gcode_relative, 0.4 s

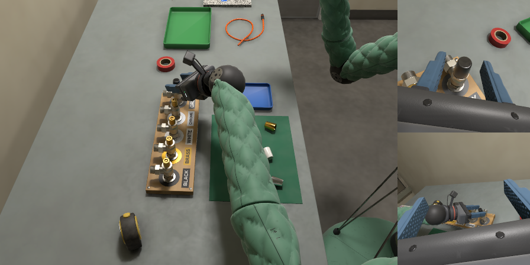R 480 -536 375, 94 34 -7, 33 -93 -14, 110. L 733 -427 100, 55 -67 -50, -77 -64 0, 51. Camera 757 301 753, -7 -63 -77, -99 14 -2

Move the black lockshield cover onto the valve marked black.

T1 G91 G1 X-0.4 Y0.0 Z0.2
T2 G91 G1 X0.9 Y-0.9 Z-0.8 A0.0 B0.0 C0.0 S11.0
